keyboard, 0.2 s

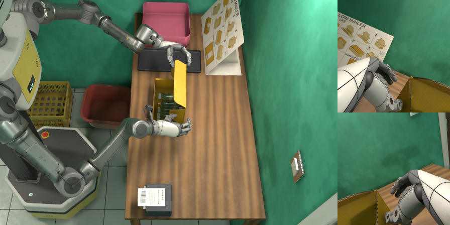R 109 1443 844, 42 53 73, 87 -2 -49, 46, tips 13 20 134, 25 81 135, 7 82 135, -11 82 131. L 118 1444 1139, 38 54 -75, -90 2 -44, 45, tips 14 -20 134, 25 -81 135, 7 -82 135, -12 -82 131. Base. Camera 2418, 3 85 52, 100 -4 0

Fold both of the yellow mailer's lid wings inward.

R> d4 w6 k4 q7 j2 z2 L> d3 r1 s7 i4 e7 j2 z3 thumb 0 2 0
